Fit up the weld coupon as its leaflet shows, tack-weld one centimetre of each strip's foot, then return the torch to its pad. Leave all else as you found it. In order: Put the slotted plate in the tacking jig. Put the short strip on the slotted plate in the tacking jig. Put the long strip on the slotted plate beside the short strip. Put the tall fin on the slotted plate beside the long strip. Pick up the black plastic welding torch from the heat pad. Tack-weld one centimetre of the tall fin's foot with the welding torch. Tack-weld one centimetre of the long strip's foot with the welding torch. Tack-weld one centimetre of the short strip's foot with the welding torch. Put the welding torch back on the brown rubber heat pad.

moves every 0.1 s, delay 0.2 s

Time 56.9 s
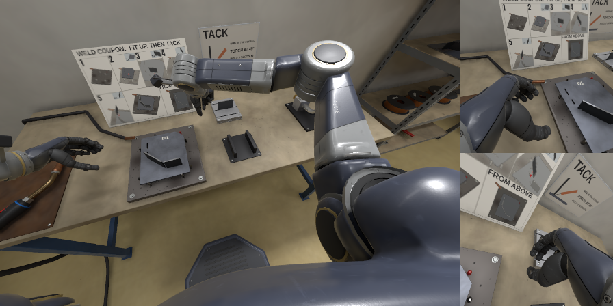C554 R473599380500600502502498600019t515529624i524564625m506564625r490540566l478540559e548541335 L394600322557580520533500406064t515493624i521414626m504414625r488413622l473411609e379585212

R531498538500488500500e523509498
R530499538500488500500e519512498
R528502535500489500500e513512499
R524505529500490500500
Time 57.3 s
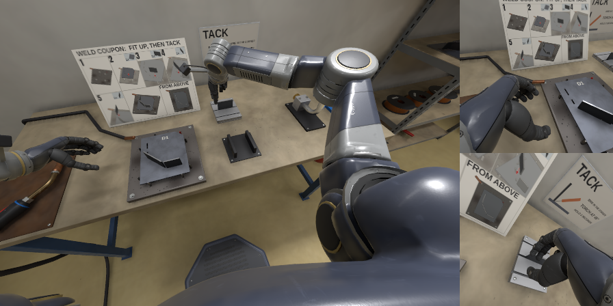C554 R486598397500600501483499599019t515529624i524564625m506564625r490540566l478540559e561544334 L394600322557580520533500406064t515493624i521414626m504414625r488413622l473411609e379585212

R516510517500494500500
R507514507
R502509501501499500500
hold
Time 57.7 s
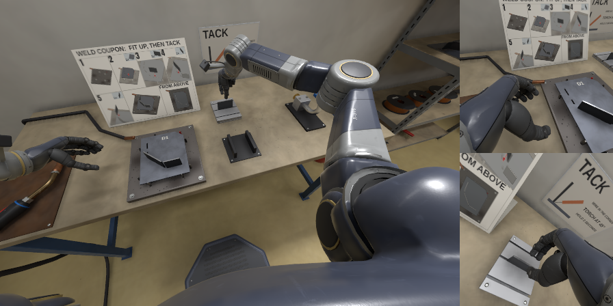C554 R494602408500600500472500596019t515529624i524564625m506564625r490540566l478540559e565549334 L394600322557580520533500406064t515493624i521414626m504414625r488413622l473411609e379585212

hold
hold
R500506500
R500514500
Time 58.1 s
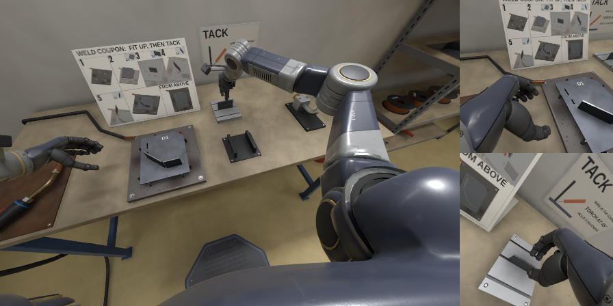C554 R495603408500600500471500596019t515529624i524564625m506564625r490540566l478540559e565551334 L394600322557580520533500406064t515493624i521414626m504414625r488413622l473411609e379585212

R500517500
R500515500
R500513499500501500500e495504502
R501511499
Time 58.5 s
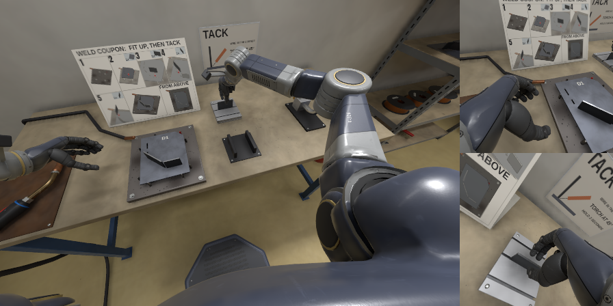C554 R494609408500600500471500596019t515529624i524564625m506564625r490540566l478540559e565553334 L394600322557580520533500406064t515493624i521414626m504414625r488413622l473411609e379585212

R501505499500500500500
hold
hold
Rt500505500i500497500m500496500
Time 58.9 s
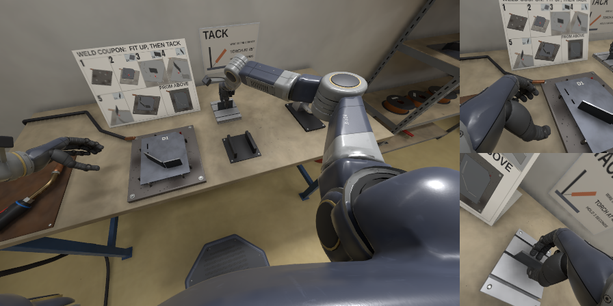C554 R494614408500600500472500596019t515529624i524564625m506564625r490540566l478540559e564555334 L394600322557580520533500406064t515493624i521414626m504414625r488413622l473411609e379585212

Ri500496500
R501500499t500505500i500496500m500495500
Rt500505500i500496500m500495500
Rt500505500i500496500m500495500
Rt500505500i500496500m500495500
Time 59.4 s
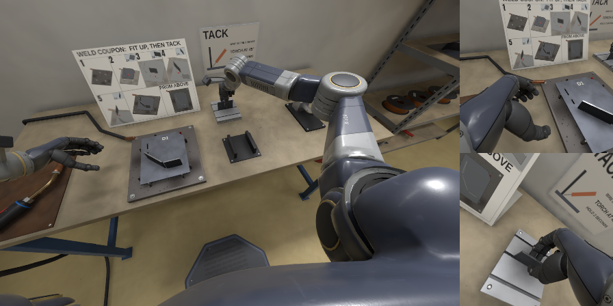C554 R494614408500600500472500596010t515534625i524560625m506559625r490540566l478540559e564555334 L394600322557580520533500406064t515493624i521414626m504414625r488413622l473411609e379585212

R501499499t500505500i500495500m500495500
Rt500501500i500495500m501500500
Ri500495500m500501499
Rt500506498i500499499m500497498
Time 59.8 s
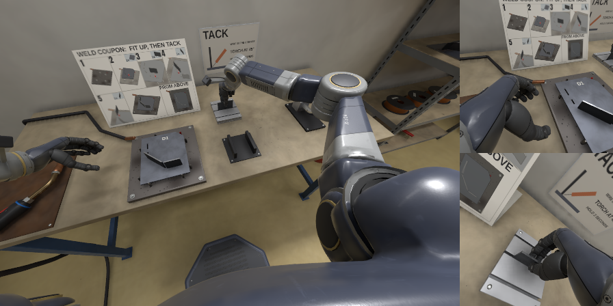C554 R494614408500600500472500596002t515538625i524555625m506555626r490540566l478540559e564555334 L394600322557580520533500406064t515493624i521414626m504414625r488413622l473411609e379585212

Rt501514496i499497498m499494498r500500498l501500499
Rt502519493i498494497m499491497r500500497l501500497
Rt502518493i498493497
Ri498492497m499491496r500500497
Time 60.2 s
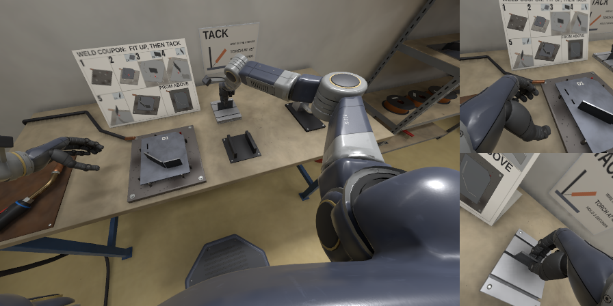C554 R494614408500600500472500596000t515540625i524555625m506554625r490540565l479540559e564555334 L394600322557580520533500406064t515493624i521414626m504414625r488413622l473411609e379585212

Rr500500497l501500498
Rl501500498
R501498499r500500497l500500498
R501490499l500500498
R501480499
R501473499r500501497l500501498
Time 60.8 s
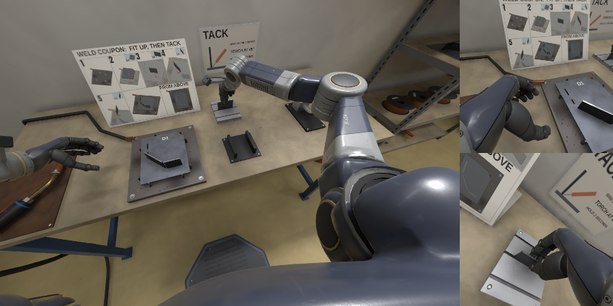C554 R494614408500600500472500596000t515540624i524554625m505554626r490540561l479540555e564555334 L394600322557580520533500406064t515493624i521414626m504414625r488413622l473411609e379585212

R501470499
R501473499e498487499
R501480499t501516494r499501499l500501499e498490499
R500489499e497495500
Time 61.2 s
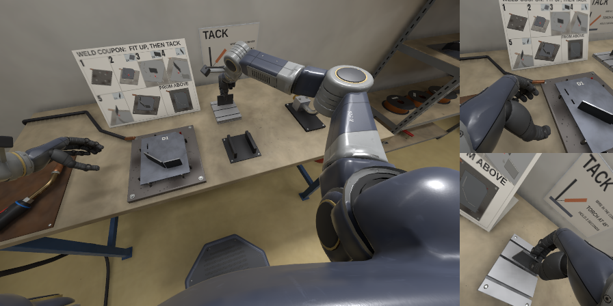C554 R494603408500600500472500596000t515540624i524555625m505554625r490541557l479540552e565551334 L394600322557580520533500406064t515493624i521414626m504414625r488413622l473411609e379585212

Re498498500
R501499499m500491495r500502499
hold
hold
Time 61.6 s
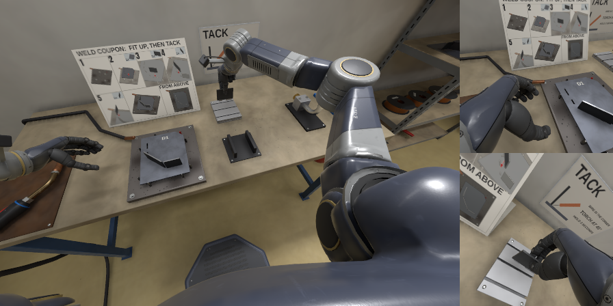C554 R494598408500600500472500596000t515540624i524554625m505554625r490541557l478541552e564548334 L394600322557580520533500406064t515493624i521414626m504414625r488413622l473411609e379585212

hold
R497499495500497500500
R491498491500493500500
R486497486500489501500
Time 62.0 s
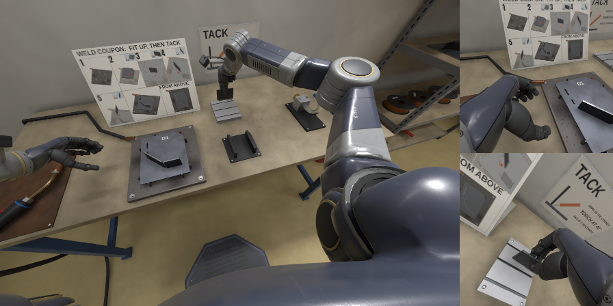C554 R494598408500600500472500596000t515540624i524554625m506554625r490543556l478541551e564548334 L394600322557580520533500406064t515493624i521414626m504414625r488413622l473411609e379585212

R481497482501486501500
R479497480501484500500
R477497478500483500500e496502501
R477497478500483501500e496502501
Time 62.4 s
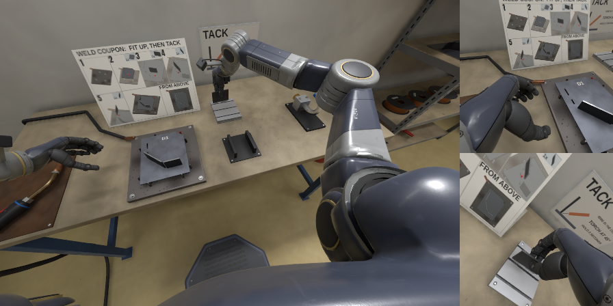C554 R488597403500600500457500590000t515540624i524554625m506554625r490543556l478541551e565549334 L394600322557580520533500406064t515493624i521414626m504414625r488413622l473411609e379585212

R477496478500483501500e494505502
R477496478500483500500e492506502
R477497478500483500500e491506502
R478497479500483501500e491507502
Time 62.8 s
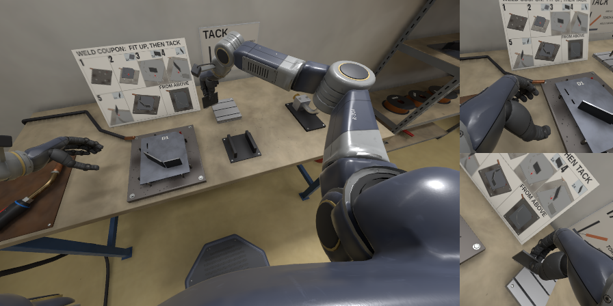C554 R477596394499600501435499576000t515540624i524554625m506554625r490543556l478541551e563550334 L394600322557580520533500406064t515493624i521414626m504414625r488413622l473411609e379585212

R478496479500483501500e487506503
R478497479500483500500e487506502
R477497478500482501500e486505502
R477497478500483501500
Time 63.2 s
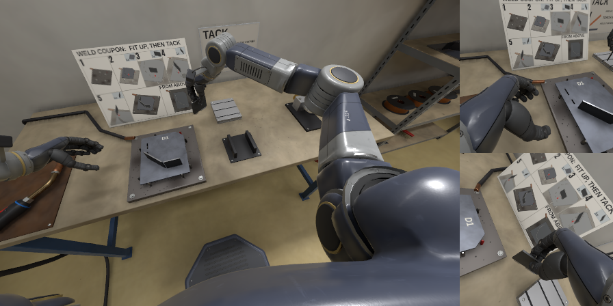C554 R467595385499600501418499557000t515540624i524554625m506554625r490543556l478541551e559552335 L394600322557580520533500406064t515493624i521414626m504414625r488413622l473411609e379585212

R478497479501483500500
R477496479500483501500
R477497478500483501500
R478497478500483500500
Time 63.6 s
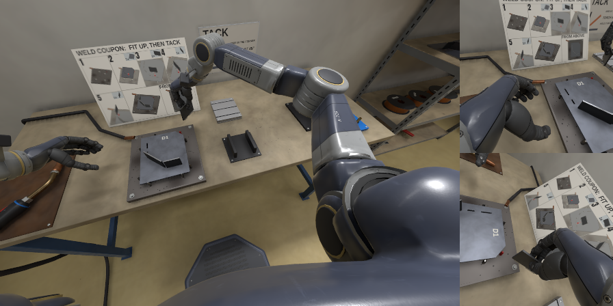C554 R456594375499600501405498532000t515540624i524554625m506554625r490543556l478541551e552554336 L394599322557580520533500406064t515493624i521414626m504414625r488413622l473411609e379585212

R478497479500483500500
R478496479501483501500e475500500
R478496478501483501500e475499498
R478496478500483501500e471500497
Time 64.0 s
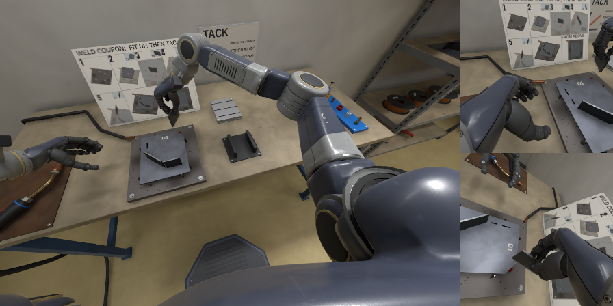C554 R446593366498600500400498507000t515540624i524554625m506554625r490543556l478541551e543557336 L394600322557580520533500406064t515493624i521414626m504414625r488413622l473411609e379585212

R478497479500483500500e469500495
R479499480500485500500e470499494
R480500480500487501500
R483504483501490501500
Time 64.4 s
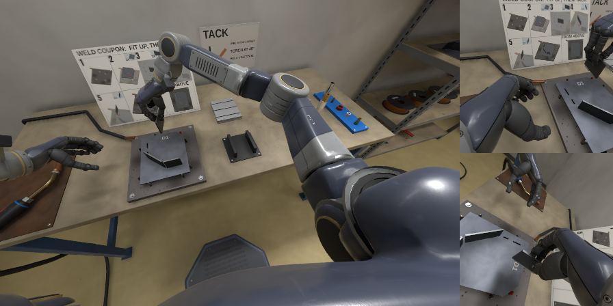C554 R435592357497600500402497480000t515540624i524554625m506554625r490543556l478541551e531557335 L394600322557580520533500406064t515493624i521414626m504414625r488413622l473411609e379585212

R487509486501494500500
R489512489500498500500
R490514489t501515495m500490495
R491515489
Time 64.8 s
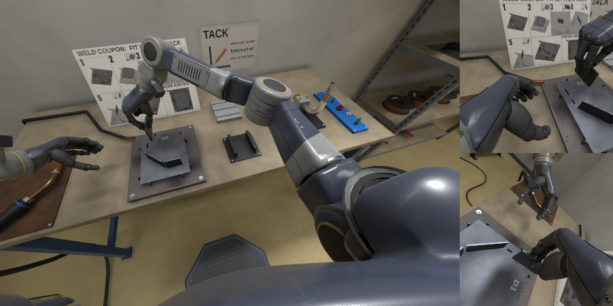C554 R427595350497600500406497465000t515540624i524554625m506554625r490543556l478541551e522558332 L394600322557580520533500406064t515493624i521414626m504414625r488413622l473411609e379585212

R491514490
R492513491
R493511492
R497506495
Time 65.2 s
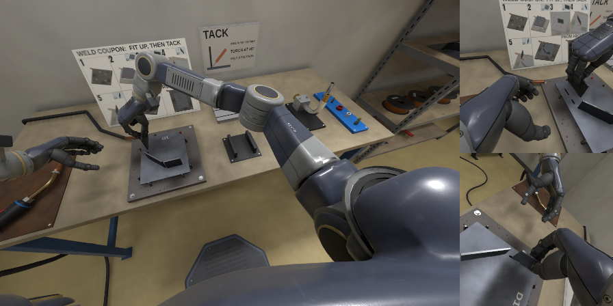C554 R422602346497600500406497465000t515539625i524554625m508553625r490543556l478541551e519561331 L394600322557580520533500406064t515493624i521414626m504414625r488413622l473411609e379585212

hold
hold
hold
R501498499
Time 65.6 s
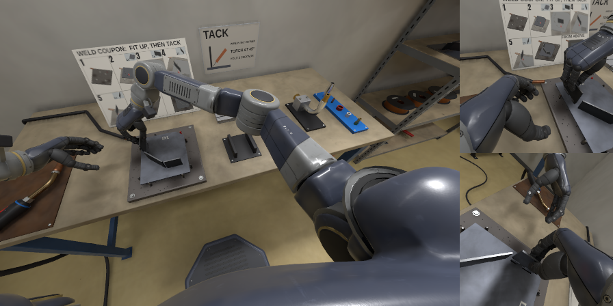C554 R420605344497600500406497465000t515539625i524554625m508553625r490543556l478541551e517563330 L394600322557580520533500406064t515493624i521414626m504414625r488413622l473411609e379585212

R501499498500499499500
R502501497501498498500
R503501497
R503501497
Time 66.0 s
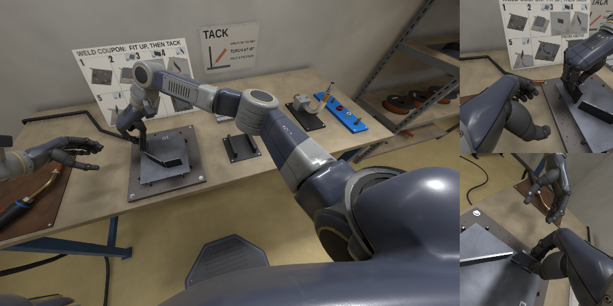C554 R420605344498600500407498464000t515539625i524554625m508553625r490543556l478541551e517563330 L394600322557580520533500406064t515493624i521414626m504414625r488413622l473411609e379585212

R502501499
R502501499
R501501499
R501502499
